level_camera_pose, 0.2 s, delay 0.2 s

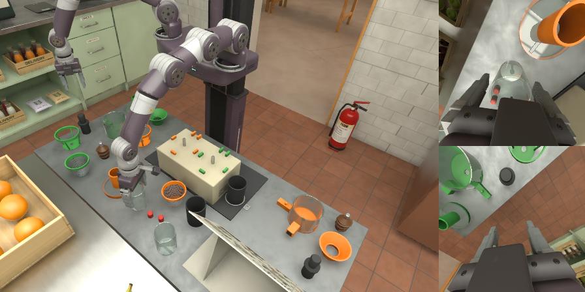R -636 709 1133, 1 100 1, -93 1 -37, 62. L -265 832 623, 0 100 0, 25 0 97, 94. Base. Camera 903, 3 68 73, 100 -4 0
R341677533501600501407501463062 L434708406500600500525500597094 B500500500

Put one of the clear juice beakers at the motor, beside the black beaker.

L433708406500600500525500597094
